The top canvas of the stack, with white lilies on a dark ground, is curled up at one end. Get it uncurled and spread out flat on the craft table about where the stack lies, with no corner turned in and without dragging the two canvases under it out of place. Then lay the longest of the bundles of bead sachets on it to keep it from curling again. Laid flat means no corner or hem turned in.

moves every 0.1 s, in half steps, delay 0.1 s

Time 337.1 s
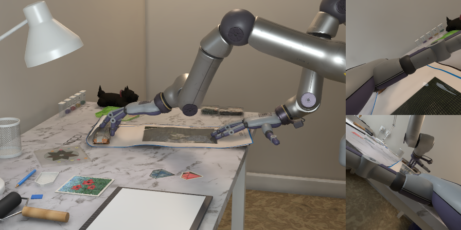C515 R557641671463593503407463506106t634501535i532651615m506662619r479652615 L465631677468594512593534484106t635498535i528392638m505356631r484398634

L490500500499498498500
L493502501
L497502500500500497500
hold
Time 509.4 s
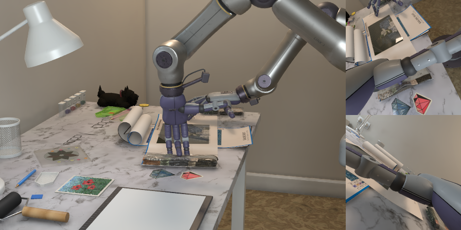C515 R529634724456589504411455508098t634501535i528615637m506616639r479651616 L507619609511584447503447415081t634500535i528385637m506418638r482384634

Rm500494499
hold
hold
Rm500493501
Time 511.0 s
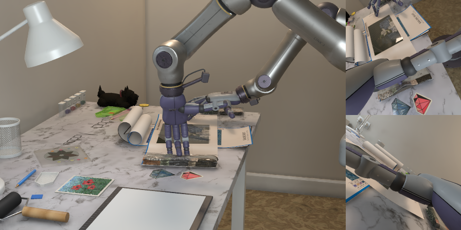C515 R529634724456590503411456509099t634501535i529617637m505617637r479651616 L507619609511584447503447415081t634500535i528385637m506418638r482384634

Rm500498501
hold
Rm500499502
hold
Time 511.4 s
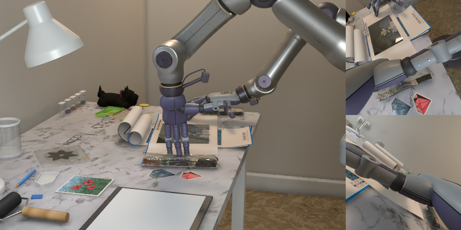C515 R529634724456590503411456509100t634501535i529617636m506617637r479651616 L507619609511584447503447415081t634500535i528385637m505418638r482384634

Rm500497502
Rm500495503
Rm500493503
Rm500492502
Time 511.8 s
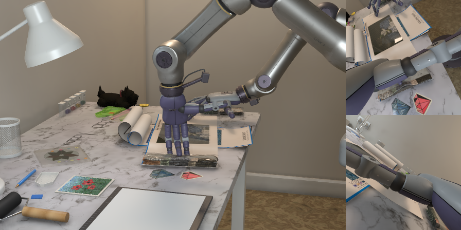C515 R529634724456590503411456509099t634501535i529616637m506617638r479651616 L507619609511584447503447415081t634500535i528385637m505418638r482384634

Rm500490501
Rm500491500
Rm500492500
Rm500492500
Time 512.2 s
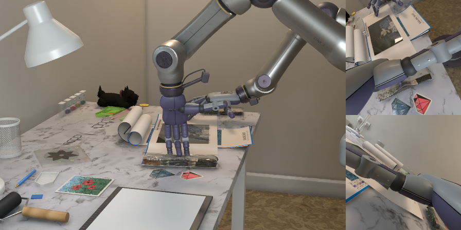C515 R529634724456590504411456508098t634501535i528616637m505616638r479651616 L507619609511584447503447415081t634500535i528385637m506418638r482384634

Rm500492500
Rm500491500
Rm500491501
Rm500491502
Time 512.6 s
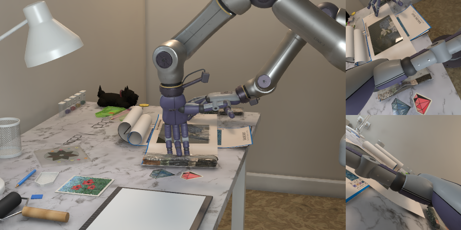C515 R529634724456590503411456508098t634501535i529616637m505616637r479651616 L507619609511584447503447415081t634500535i528385637m505418638r482384634

Rm500491503
hold
Rm500492503
hold
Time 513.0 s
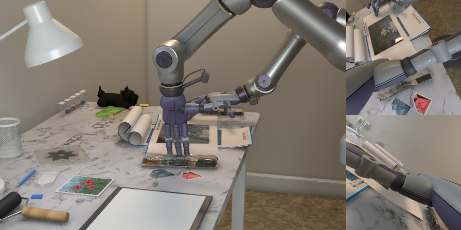C515 R529634724456590504411456508098t634501535i528616637m506615638r479651616 L507619609511584447503447415081t634500535i528385637m506418638r482384634

hold
Rm500493501 L499502496
Rm500493500 L500502490
L498502488
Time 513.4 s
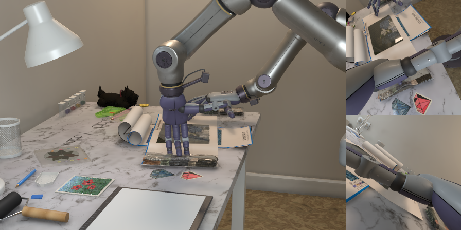C515 R529634724456590504411455508098t634501535i528615637m506616639r479651616 L507619608511584447503447415081t634500535i528385637m506418638r482384634

Rm500494499 L497502490
L498500494
L500496497
Rm500494502 L500490500
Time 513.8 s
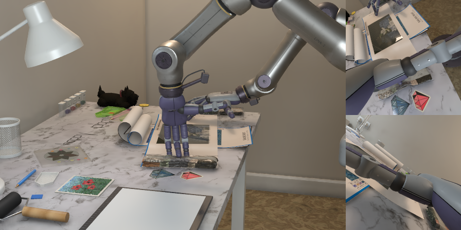C515 R529634724456590503411456508099t634501535i529616637m506616637r479651616 L507619606511584447502447415081t634500535i528385637m506418638r482383634

Rm500493503 L500486500
L500478503
Rm500493504 L501468507
Rm500493503 L499452511
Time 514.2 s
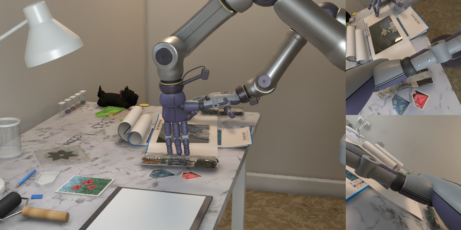C515 R529634724456590503411456508098t634501535i529616637m506616638r479651616 L507615607511584447502447416082t634500535i528385637m505417638r482384634

L499442511
Rm500494501 L499462508
Rm500494499 L501486504
Rm500497499
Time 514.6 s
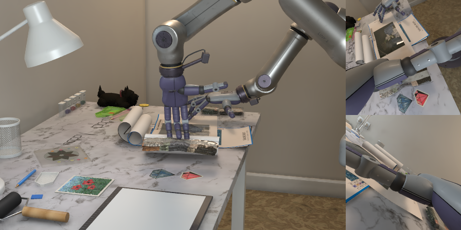C515 R529634724455589504411455508098t634501535i528615637m506616639r479651616 L507606609511584447502447416082t634500535i528385637m505417638r482384634

Rm500497498
hold
Rm500495500
Rm500497501
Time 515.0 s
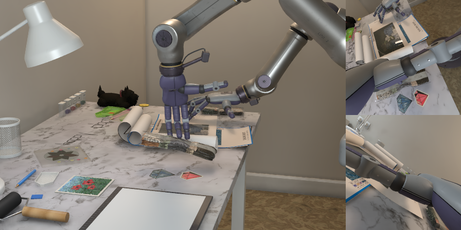C515 R529634724456590503411456509099t634501535i529617637m505617636r479651616 L507605609511584447502446416082t634500535i528385637m505417638r482384634

Rm500499502
hold
hold
Rm500497502
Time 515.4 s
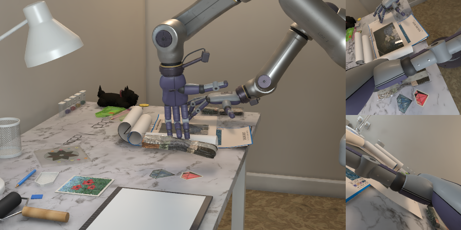C515 R529634724456590503411456509100t634501535i529617636m506617637r479651616 L507605609511584447502446416082t634500535i528385637m505417638r482384634

Rm500495502
Rm500494502
Rm500492502
Rm500492502
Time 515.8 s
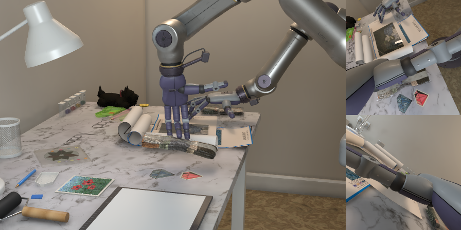C515 R529634724456590504411456509099t634501535i529616637m506617638r479651616 L507605609511584447502446416082t634500535i528385637m506417638r482384634

Rm500491502
Rm500490501
Rm500490500
Rm500491500
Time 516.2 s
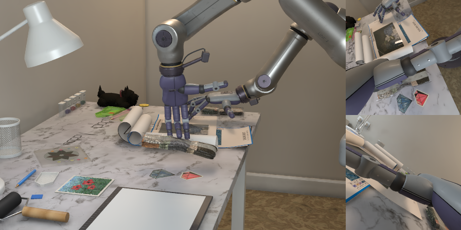C515 R529634724456590504411456509098t634501535i528616637m505616638r479651616 L507605609511584447502446416082t634500535i528385637m505417638r482384634

Rm500491500
hold
Rm500492502
hold
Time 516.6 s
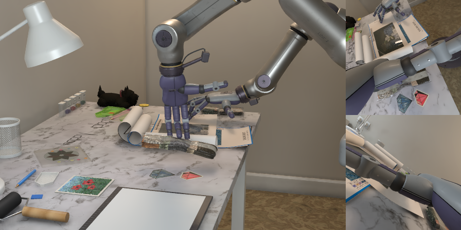C515 R529634724456590503411456509098t634501535i529616637m506615637r479651616 L507605609511584447502446416082t634500535i528385637m505417638r482384634

Rm500493503
Rm500493503
hold
hold
Rm500494501
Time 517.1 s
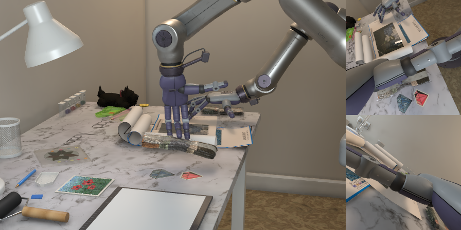C515 R529634724456589504411455509098t634501535i528615637m505615639r479651616 L507605609511584447502446416082t634500535i528385637m505417638r482384634

Rm500494500
Rm500495499
hold
Rm500495499
Rm500495500
Rm500494501
Rm500497502
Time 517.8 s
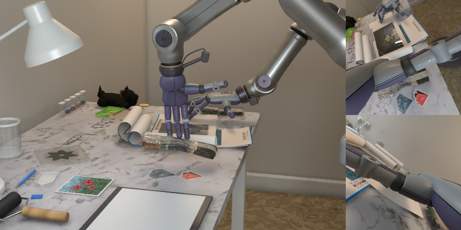C515 R529634724456590503411456509099t634501535i529617637m505616637r479651616 L507605609511584447502446416082t634500535i528385637m505417638r482384634

Rm500499502
hold
Rm500498503
Rm500496503
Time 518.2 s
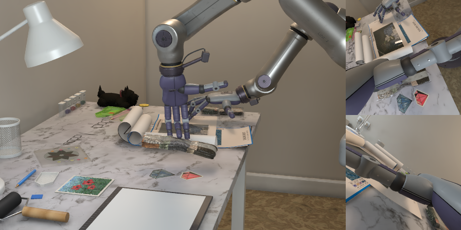C515 R529634724456590503411456509100t634501535i529617637m505617638r479651616 L507605609511584447502446416082t634500535i528385637m505417638r482384634

Rm500495503
Rm500492501
Rm500492500
Rm500494500
Rm500494500
Rm500493500
Rm500492500
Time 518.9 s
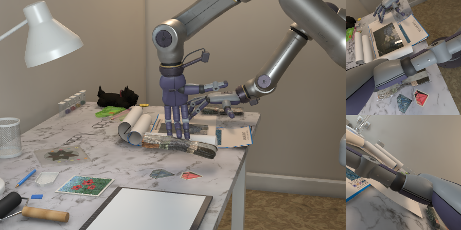C515 R529634724456590503411456509099t634501535i529616637m506618637r479651616 L507605609511584447502446416082t634500535i528385637m506417638r482384634

Ri500498501m500491501
Ri500497501m500489501
Ri500496502m500488502
Rm500488502
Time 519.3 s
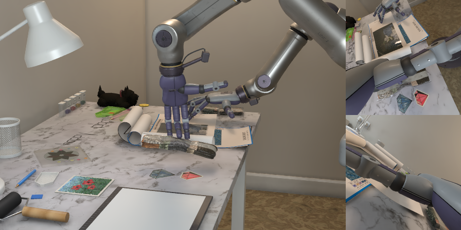C515 R529634724456590503411456509098t634501535i528615637m505616637r479651616 L507605609511584447502446416082t634500535i528385637m505417638r482384634

Ri500495502m500488503
hold
Ri500497501m500490502
Ri500501500m500491501
Rm500493501
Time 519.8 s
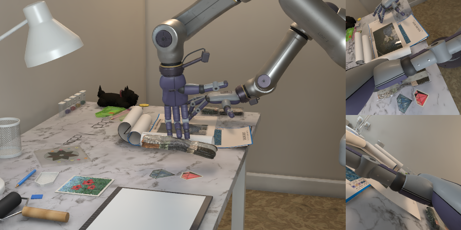C515 R529634724456590504411455509097t634501535i528614637m505615638r479651616 L507605609511584447502446416082t634500535i528385637m506417638r482384634

Rm500494500
Ri500501500m500494500
Rm500494499
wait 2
Rm500493502
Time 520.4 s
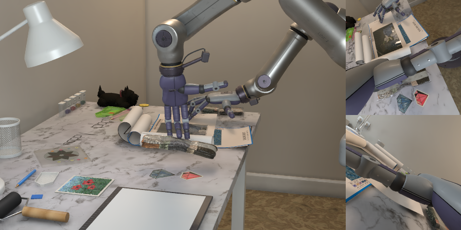C515 R529634724456590503411456509098t634501535i528616637m505616637r479651616 L507605609511584447502446416082t634500535i528385637m506417638r482384634

Ri500498501m500493503
Ri500497501m500493504
hold
Ri500499500m500493503
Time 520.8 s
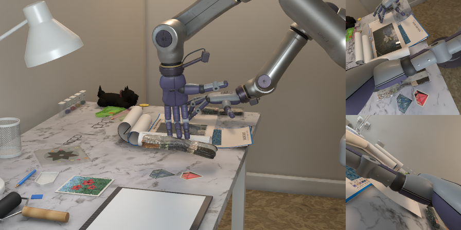C515 R529634724456590503411456509098t634501535i528615637m506616638r479651616 L507605609511584447502446416082t634500535i528385637m506417638r482384634

Rm500494502
Ri500501500m500494501
Ri500499500m500495499
Ri500499500m500498498
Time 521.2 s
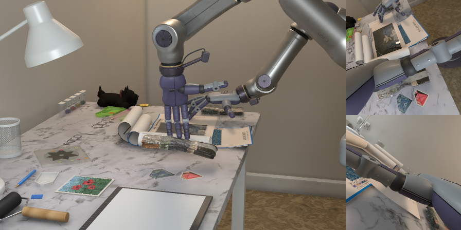C515 R529634724455589504411455509098t634501535i528615637m505616639r479651616 L507605609511584447502446416082t634500535i528385637m505417638r482384634

Ri500500501m500499498
Ri500498501m500498499
Ri499494502m500496500
Ri499490503m500497502
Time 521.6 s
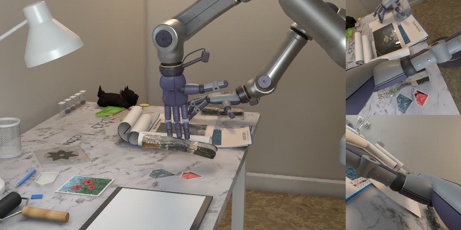C515 R529634724456590503411456509099t634501535i529616637m506617636r479651616 L507605609511584447502446416082t634500535i528385637m506417638r482384634

Ri499490503m500498502
Ri499491503
Ri499491503
Ri499490503m500499501
Ri499491503
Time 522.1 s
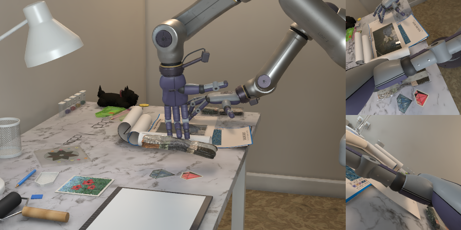C515 R529634724456589503411455509097t634501535i528614638m506616638r479651616 L507605609511584447502446416082t634500535i528385637m505417638r482384634

Ri499492502
Ri499494502
Ri500496502
Ri500497501
Ri500498501m500499500
Ri500499501
Rm500498500
Rm500496500
Rm500495501
Rm500494501
Rm500495501
Rm500493502
Ri500497501m500492502
Rm500491502
Ri500497501m500491502
Rm500490502
L501484502
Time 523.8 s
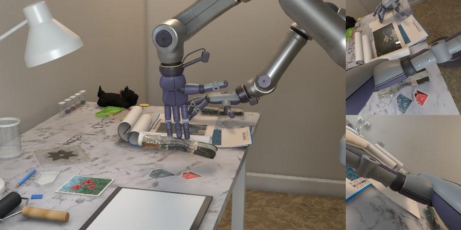C515 R529634724456590503411456509098t634501535i528614637m506616638r479651616 L507605609511584447502446416082t634500535i528385637m505417638r482384634

Ri500498501 L501462504
Ri500499500m500490501 L502456519
Ri500501500 L502464534
Rm500491500 L504474546
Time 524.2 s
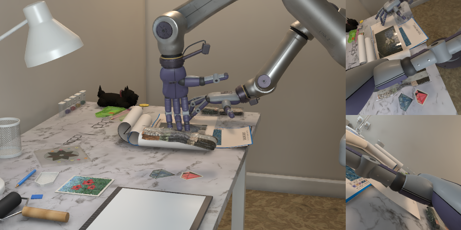C515 R529634724456590504411456509097t634501535i528614638m506616638r479651616 L507598612511584447502447415082t634500535i528385637m505417638r482384634

Ri500501500m500492500 L503484552500502500500
Ri500502500m500492500 L504494556
L504496559
Rm500492501 L504498556
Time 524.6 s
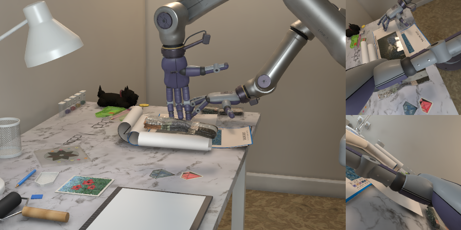C515 R529634724456590503411456509098t634501535i528616637m506616637r479651616 L508595623510584447502446416082t634500535i528385637m506417638r482384634

L504498556
Ri500499500m500491502 L504500556500502500500
Ri500498501m500491503 L503500554
L503502557
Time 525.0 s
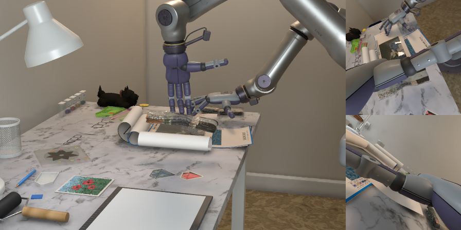C515 R529634724456590503411456509098t634501535i528616637m506616637r479651616 L509595635510584447501446416082t634500535i528385637m506417638r482384634

Rm500492503 L503502557
Ri500499500 L503504554
L503502554501502502500
Rm500492501 L503506554
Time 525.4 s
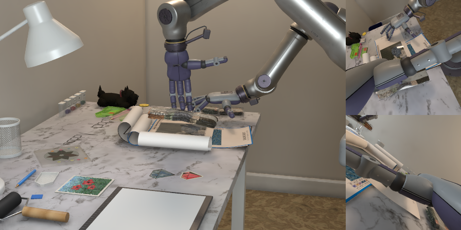C515 R529634724456590504411455509098t634501535i528615637m506616639r479651616 L510596648510584446501446416082t634500535i528385637m505417638r482384634

Rm500493500 L503510554
Rm500495499 L502520550502502499500
Rm500496499 L501530543
L503540532
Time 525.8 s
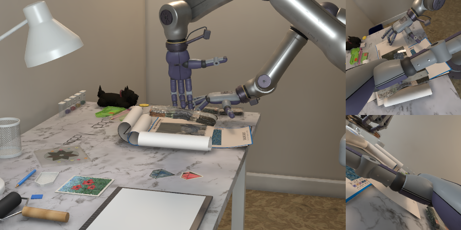C515 R529634724456590504411456509098t634501535i528615637m505616638r479651616 L510599659509584447499447415082t634500535i528385637m506417638r482384634

Ri500499500m500495500 L500548518
Rm500494501 L499554508
Ri500498501m500496502 L500556503
Ri500497501m500495503 L500548500
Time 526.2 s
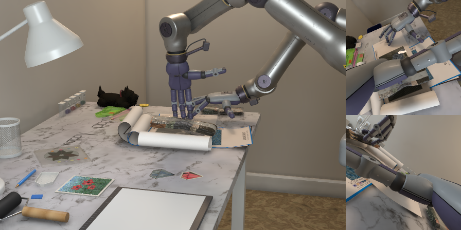C515 R529634724456590503411456509099t634501535i528616637m506617637r479651616 L510610663509584447499447415082t634500535i528385637m505417638r482384634

Ri500496501m500494503 L499534498
Rm500493503 L500524500
Ri500498501m500493502 L500518500
Ri500499500 L500510500
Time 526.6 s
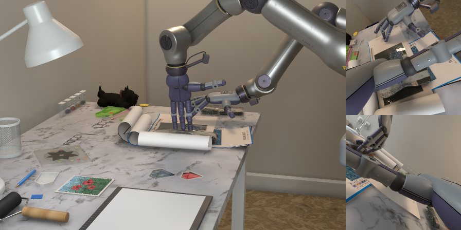C515 R529634724456590504411455509098t634501535i528614637m505616639r479651616 L510617663509584447499447415082t634500535i528385637m505417638r482384634

Rm500493500 L500504500
Ri500501500m500494500 L500502500
Rm500495499
Rm500495499
hold
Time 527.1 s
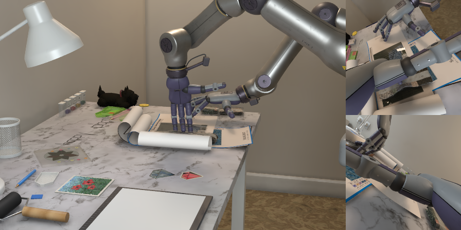C515 R529634724456590503411456509099t634501535i528616637m505617637r479651616 L510618663509584447499447415081t634500535i528385637m505418638r482384634

Ri500498501m500493501
Ri500497501m500495502
Ri500496501m500498501
Ri500495502m500497502
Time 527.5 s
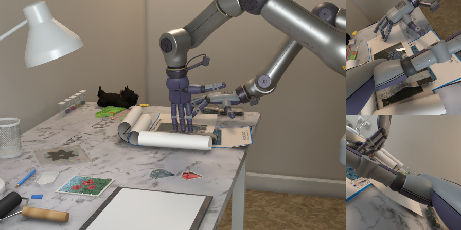C515 R529634724456590503411456509099t634501535i528616637m505617637r479651616 L510618663509584447499447415081t634500535i528385637m505418638r482384634

hold
Ri499493503m500495503
Ri499490503m500494503
Ri499490503
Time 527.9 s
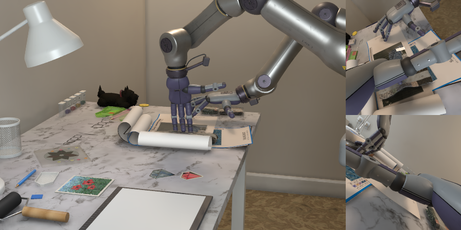C515 R529634724456590504411455509097t634501535i528614638m505615639r479651616 L510618663509584447499447415081t634500535i528385637m506418638r482384634

Ri499493502m500495501
Ri500499500m500496500
Ri500502499m500498498
Rm500500498
Ri500501500m500500498
